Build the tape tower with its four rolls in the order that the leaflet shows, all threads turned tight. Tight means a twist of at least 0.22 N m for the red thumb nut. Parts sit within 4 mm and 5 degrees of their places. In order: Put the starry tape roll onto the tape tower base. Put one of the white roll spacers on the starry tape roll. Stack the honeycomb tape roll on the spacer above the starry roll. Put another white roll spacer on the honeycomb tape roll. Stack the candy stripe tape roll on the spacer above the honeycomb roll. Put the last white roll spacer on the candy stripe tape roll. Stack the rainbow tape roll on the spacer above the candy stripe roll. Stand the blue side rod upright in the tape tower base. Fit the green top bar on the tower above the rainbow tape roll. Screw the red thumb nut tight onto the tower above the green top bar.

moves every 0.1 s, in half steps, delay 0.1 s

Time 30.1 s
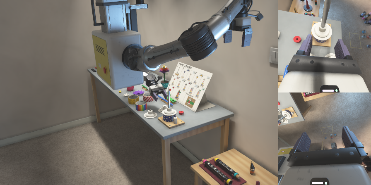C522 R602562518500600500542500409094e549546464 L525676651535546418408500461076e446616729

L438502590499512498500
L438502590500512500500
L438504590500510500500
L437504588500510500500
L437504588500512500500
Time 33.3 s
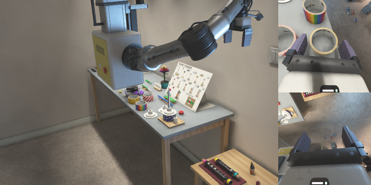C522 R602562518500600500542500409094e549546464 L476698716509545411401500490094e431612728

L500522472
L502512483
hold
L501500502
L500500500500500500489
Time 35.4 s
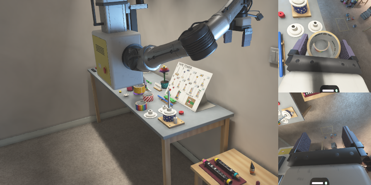C522 R602562518500600500542500409094e549546464 L493667689509546412401500490087e424596731

L553442428
L552442431500498500500
L553444428
L554444427
L554442427499498498500
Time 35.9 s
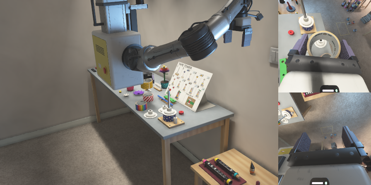C522 R602562518500600500542500409094e549546464 L507651669510546412401500489087e433599733

L553442428
L553442428
L554446429498498501500
L554452427
L553466425500498500500e588520492
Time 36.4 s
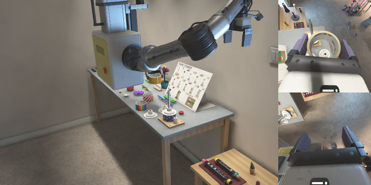C522 R602562518500600500542500409094e549546464 L522636649511545412401500488087e451605733

L554484427e591520486
L552502431
L549516433
L541520442
L532518454500498500500
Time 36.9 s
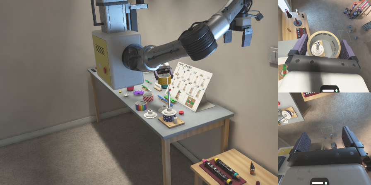C522 R602562518500600500542500409094e549546464 L536635630511545412401500487087e474612727

L519510475
L507504492
hold
hold
hold
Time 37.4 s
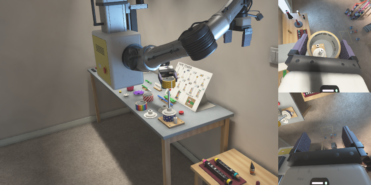C522 R602562518500600500542500409094e549546464 L540637625512546412401500486087e477614725

hold
L498500501
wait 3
L500526500
L500556497
L499578496
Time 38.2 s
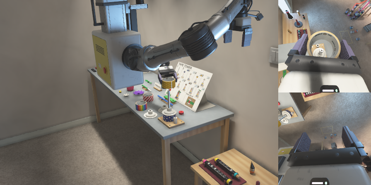C522 R602562518500600500542500409094e549546464 L539641625512546412401500486087e477617724

L500592500
L501598502
L500598500e491542476
L500596500e494540477
L500592500e493540475
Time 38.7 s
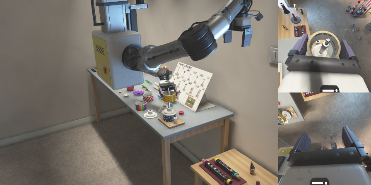C522 R602562518500600500542500409094e549546464 L539666624512545412401500487087e474629717

L500574500
L500554500
L501538502
L500528503500500500510
L500516500
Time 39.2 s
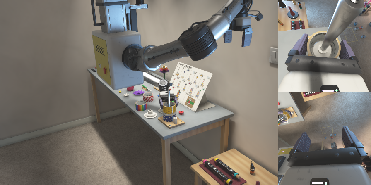C522 R602562518500600500542500409094e549546464 L539683625512545412401500487087e472636712

hold
L500502500
hold
hold
hold
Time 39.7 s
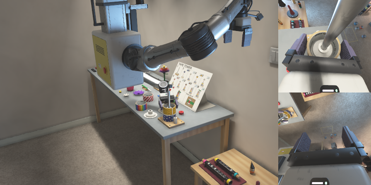C522 R602562518500600500542500409094e549546464 L539684625512545412401500487094e472637712

hold
L497484522
L494468548500500500460
L490460571502500499460
L489458583500500500460
L488470591
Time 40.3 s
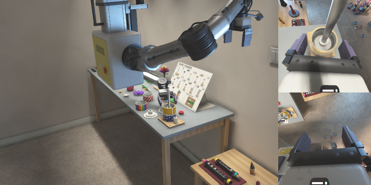C522 R602562518500600500542500409094e549546464 L538678636512546412401500486090e465630719

L490486597500502500461
L490500600e469472522
L491508601e475476517
L493516600500502500500e480484511
L492524593500504500500e491494505
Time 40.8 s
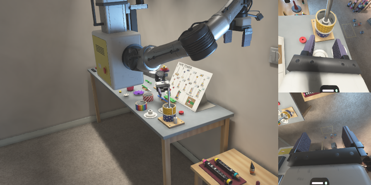C522 R602562518500600500542500409094e549546464 L535676663511546412401500487046e457623725

L493544569500504500500e502508496
L495562545
L498568520
L501560504
L500534497
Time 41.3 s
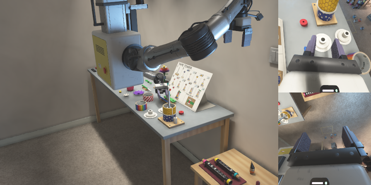C522 R602562518500600500542500409094e549546464 L534690677509545411401500489046e459628721

hold
hold
hold
L502516483
L504530466
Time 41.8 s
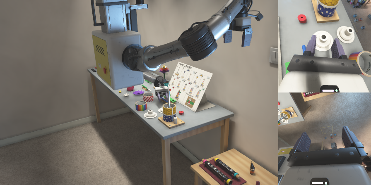C522 R602562518500600500542500409094e549546464 L534693677510546412401500489046e460630720

L503534459
L504530463
L504526469
L503522472
L502514483
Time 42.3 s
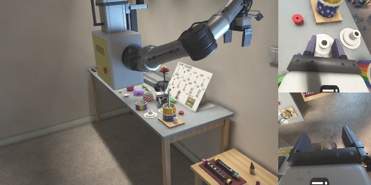C522 R602562518500600500542500409094e549546464 L535701667509546411401500489046e463636715

L501504494
hold
L498500501500500500479
hold
hold
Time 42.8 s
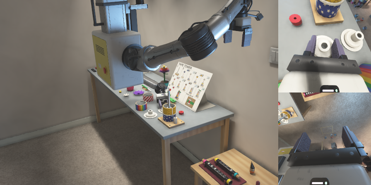C522 R602562518500600500542500409094e549546464 L535702665509546411401500489046e463636715

hold
hold
hold
hold
hold
L500500500500500500494
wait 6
L500470500
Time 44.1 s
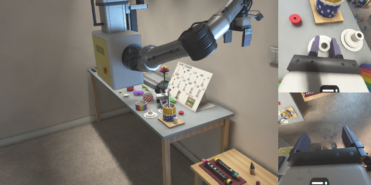C522 R602562518500600500542500409094e549546464 L535702665509546411401500489030e463636715

L500438500e488466527
L501412502e486452537
L502398499
L504392492
L507392487
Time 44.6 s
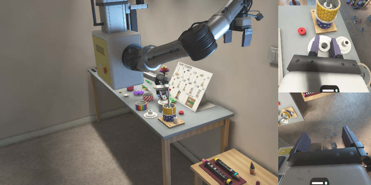C522 R602562518500600500542500409094e549546464 L535679665510546412401500489030e458624724

L512392480
L515394473
L514398466497498500500e511462517
L513400459
L512406447500498500500
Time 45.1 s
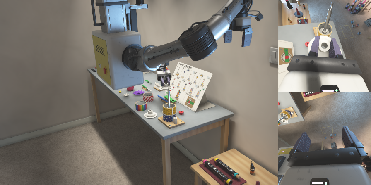C522 R602562518500600500542500409094e549546464 L539650657510545411401500488030e460614729

L509416434
L505434417
L501450405
L497466403499498498500
L496484411
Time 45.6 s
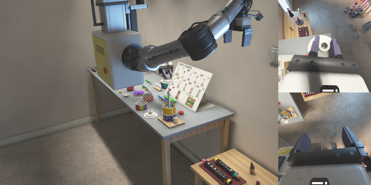C522 R602562518500600500542500409094e549546464 L540633634512546412401500487030e472612727

L498514440498498501500
L499536470
L498530491
L499512498
hold
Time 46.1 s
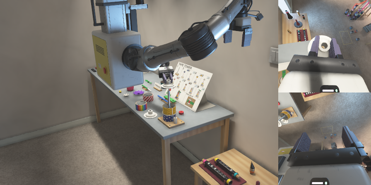C522 R602562518500600500542500409094e549546464 L539638625512545412401500486030e476616724

hold
L500516500e500500500
L498532501
L500536500
L500530500
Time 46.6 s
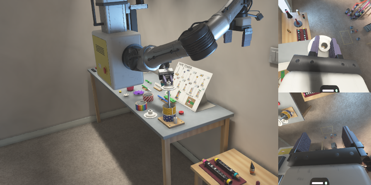C522 R602562518500600500542500409094e549546464 L539643625512545412401500486030e476617724

L500524500
L501518502
hold
L500502500
hold
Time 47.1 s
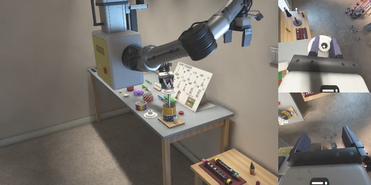C522 R602562518500600500542500409094e549546464 L539647625512545412401500486030e475619723

hold
L498528501
L498560501
L500580500
L501586502
L500574500
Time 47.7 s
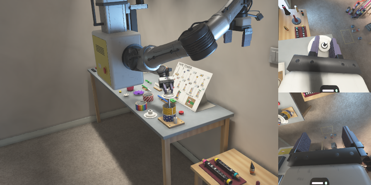C522 R602562518500600500542500409094e549546464 L539661625512545411401500487030e473627719

L500554500
L501538502
L501528502502500499516
L500516500
hold
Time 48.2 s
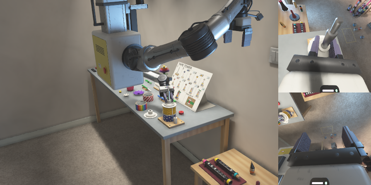C522 R602562518500600500542500409094e549546464 L539673625512545412401500487030e472632716

hold
hold
hold
hold
hold
L496484524
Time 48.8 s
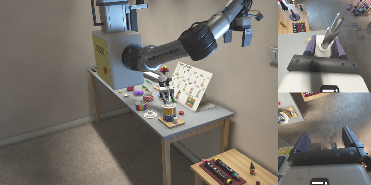C522 R602562518500600500542500409094e549546464 L539673625512545412401500486046e472632716

L493468549500500500540
L490460574500498500540e463458537
L484460586500498500540e453452540
L476472595498494501540
L469490596498490501538
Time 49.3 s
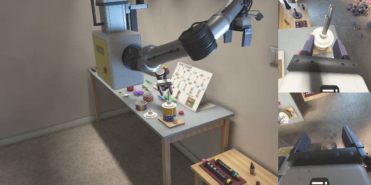C522 R602562518500600500542500409094e549546464 L536664645515545412401500484065e460622725

L464506597500486500500
L464514597500484500500
L464518597500484500500
L462518597500486500500
L462516597500486500500
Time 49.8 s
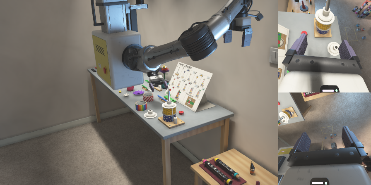C522 R602562518500600500542500409094e549546464 L526667672527545415405500470094e441613729

L462516597500488500500
L462518594500490500500
L463518595500490500500e472474504
L462516597500492500500e480478503
L462516597500494500500e484482502
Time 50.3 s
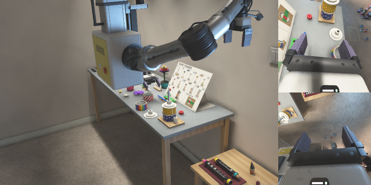C522 R602562518500600500542500409094e549546464 L515672699535545418408500461094e431606730

L462518594500496500500
L463518595501496502500
L462520594501496502500
L463528588500496500500
L472548568
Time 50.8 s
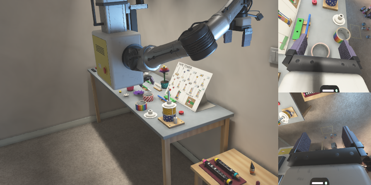C522 R602562518500600500542500409094e549546464 L504677725538545419410500457094e430606730

L482564545500498500500
L492570519
L498562504
L502538499
hold
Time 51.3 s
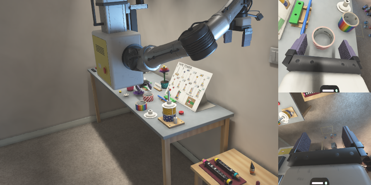C522 R602562518500600500542500409094e549546464 L502692731539545420410500456094e437618726

hold
hold
hold
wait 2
L502500499
hold
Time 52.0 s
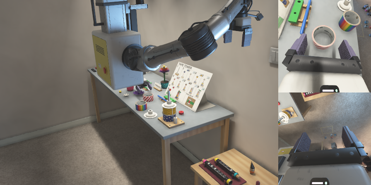C522 R602562518500600500542500409094e549546464 L502692731539545420410500456094e437618726

hold
hold
L508514484
L515526468
L517530461
L517526466
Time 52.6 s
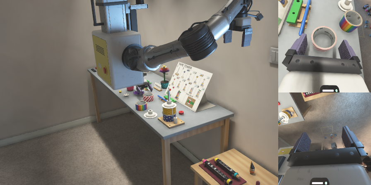C522 R602562518500600500542500409094e549546464 L504696726539545420410500456094e438621725

L513524472
L511520476e500522487
L508512484
hold
hold
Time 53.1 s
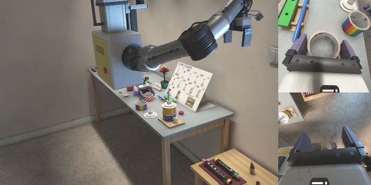C522 R602562518500600500542500409094e549546464 L507701720539545420410500456094e439625723

L498500501500500500488
hold
L500502500
hold
hold
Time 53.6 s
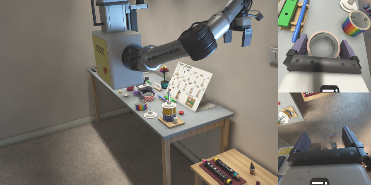C522 R602562518500600500542500409094e549546464 L507701720539545420410500456087e439625723

hold
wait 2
L500470500
L500440497
L504416486500502500500
L512408467500506500500
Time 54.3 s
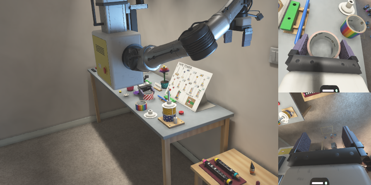C522 R602562518500600500542500409094e549546464 L507693719539546420410500456087e433617726

L521416443500510500500
L526428423500512500500
L527434415497512500500
L527436415497512500500
L528436416500512500500
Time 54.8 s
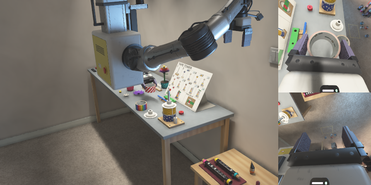C522 R602562518500600500542500409094e549546464 L513672701531545416406500465087e430608729

L530438415500512500500
L530438415499510498500
L530436415499508498500e525498506
L530436415500508500500e531498506
L531436417498506501500
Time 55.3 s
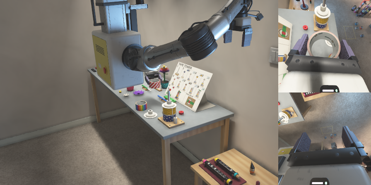C522 R602562518500600500542500409094e549546464 L521654678523546414403500474087e436607731

L530438415498504501500
L530438415499504498500
L530438415499504498500
L531442414500504500500
L530458412500506500500
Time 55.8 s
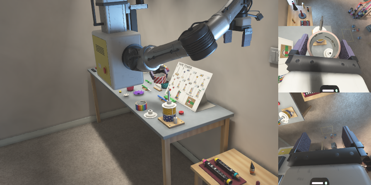C522 R602562518500600500542500409094e549546464 L530637654519545413402500479087e450611731

L530476412500506500500
L530498415498506501500
L528514419499506498500
L525520429499506498500
L520518441500504500500e554520475
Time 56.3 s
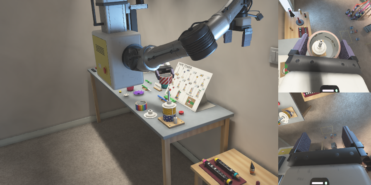C522 R602562518500600500542500409094e549546464 L538635631514545412401500485087e471620724

L511512469
L504504492500502500500
hold
L498500501500500500500
L500500500
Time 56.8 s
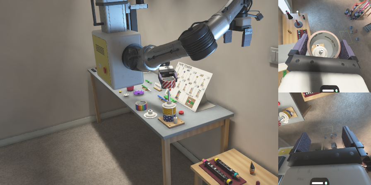C522 R602562518500600500542500409094e549546464 L540637625512545412401500487087e475621722

L500504500
L498524501
L497550500
L497572500
L499586498
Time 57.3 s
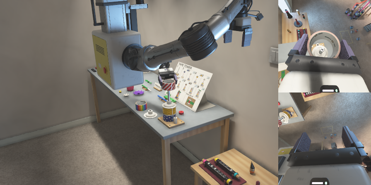C522 R602562518500600500542500409094e549546464 L539645625512545412401500486087e472626720

L500592500
L500588500
L500568500
L500548500
L501536502
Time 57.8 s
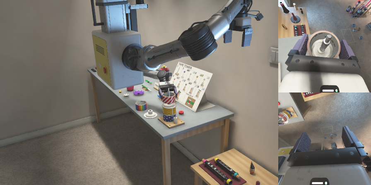C522 R602562518500600500542500409094e549546464 L539666625512545411401500487087e469635715

L500528500500500500510
L500514500
L500504500
hold
hold
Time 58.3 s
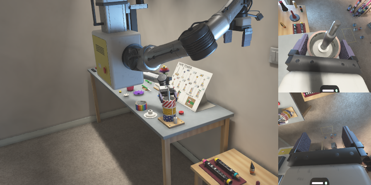C522 R602562518500600500542500409094e549546464 L539671625512545412401500486094e469636713

hold
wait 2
L497486522
L495472545500500500460
L488462568502502499460
L480464577500506500460
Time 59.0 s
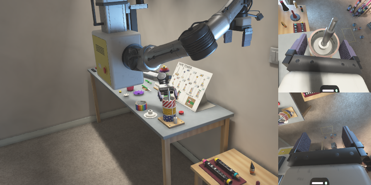C522 R602562518500600500542500409094e549546464 L538667631512545412401500487094e464632718

L465490579500514500500e464464531
L451520574500524500460
L444542567500530500468
L442552562498532501500
L439558558498534501500
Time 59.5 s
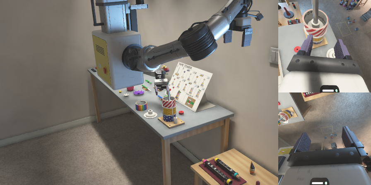C522 R602562518500600500542500409094e549546464 L527670652495545411400501506056e456626723

L439562556501534502500
L444566542503530500500
L452570523500524500500
L466564499500514500500
L479552483
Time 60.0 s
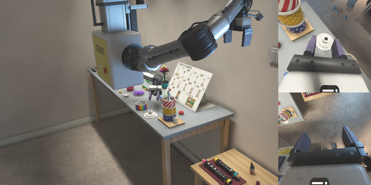C522 R602562518500600500542500409094e549546464 L512687663472545415405500531046e455630720

L492528486
L499510496501502502500
hold
hold
L492514483
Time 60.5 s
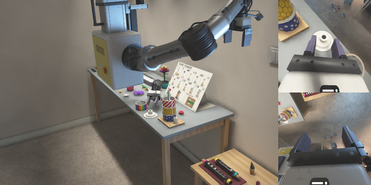C522 R602562518500600500542500409094e549546464 L510693661470545416406500533046e455632719

L487528467
L486532460
L488528466
L490524472
L490522475
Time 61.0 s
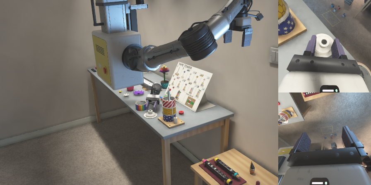C522 R602562518500600500542500409094e549546464 L507699652470545416406500533046e455637715

L495514484
L498506494
hold
L500500503500500500479
hold
